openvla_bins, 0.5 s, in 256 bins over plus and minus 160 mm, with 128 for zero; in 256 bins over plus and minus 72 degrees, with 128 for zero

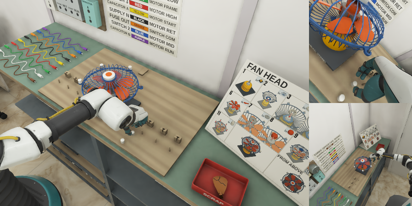R -82 91 853, -1 69 73, 36 -67 64, 25, tips 15 27 124, 24 66 125, 6 67 125, -10 40 66, -21 39 60. Base. Camera 731, 1 -69 -72

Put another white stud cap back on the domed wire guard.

128 127 130 128 128 128 65 128 128 128 128 128 128 128 128 128 128 128 128 128 128 128 128 128 128
